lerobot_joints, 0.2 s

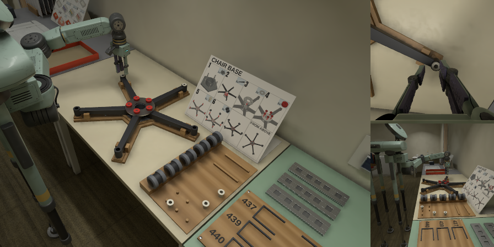R joints -72 100 78 97 78 100 144, 702 196 100, 1 0 -100, -15 99 0, 33. Torso joints 532. Base. Camera 40 -884 828, 55 51 -66, 71 -70 6
{"j1.pos": -71.9, "j2.pos": 100.5, "j3.pos": 78.0, "j4.pos": 96.6, "j5.pos": 78.5, "j6.pos": 99.9, "j7.pos": 144.3, "grip.pos": 28, "t1.pos": 531.8, "forward.pos": 0.0, "left.pos": 0.0, "turn_left.pos": 0.0}

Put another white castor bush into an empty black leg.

{"j1.pos": -69.9, "j2.pos": 102.0, "j3.pos": 76.5, "j4.pos": 100.8, "j5.pos": 75.9, "j6.pos": 100.3, "j7.pos": 137.6, "grip.pos": 28, "t1.pos": 531.7, "forward.pos": 0.0, "left.pos": 0.0, "turn_left.pos": 0.0}
